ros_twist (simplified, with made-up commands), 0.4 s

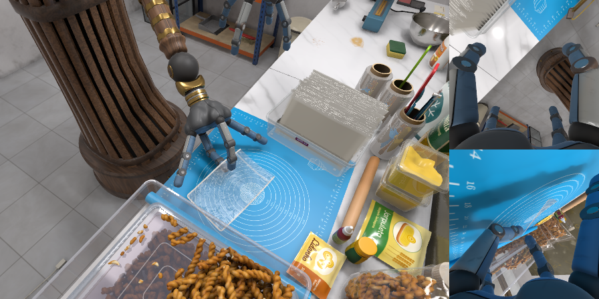R 710 -236 794, 75 -38 -54, 55 -9 83, 12, tips 0 -16 179, 145 0 159, 0 16 179, -142 0 161. L 576 115 965, 0 0 -100, 0 -100 0, 195, tips 0 110 179, 110 0 179, 0 -110 179, -110 0 179. Camera 886 -582 1354, -29 54 -79, 85 53 5

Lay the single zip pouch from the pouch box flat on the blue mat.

right_twist: {linear: {x: -0.047, y: 0.006, z: 0.017}, angular: {x: 0.00, y: 0.00, z: 0.00}}
right_gripper: {position: 0.015}
right_thumb: {thumb_x: 0.000, thumb_y: -0.006, thumb_z: 0.000}
right_index: {index_x: 0.000, index_y: 0.000, index_z: 0.000}
right_middle: {middle_x: 0.000, middle_y: 0.006, middle_z: 0.000}
right_ring: {ring_x: -0.004, ring_y: 0.000, ring_z: -0.004}
left_twist: {linear: {x: 0.000, y: 0.000, z: 0.000}, angular: {x: 0.00, y: 0.00, z: 0.00}}
left_gripper: {position: 0.195}
left_thumb: {thumb_x: 0.000, thumb_y: 0.000, thumb_z: 0.000}
left_index: {index_x: 0.000, index_y: 0.000, index_z: 0.000}
left_middle: {middle_x: 0.000, middle_y: 0.000, middle_z: 0.000}
left_ring: {ring_x: 0.000, ring_y: 0.000, ring_z: 0.000}
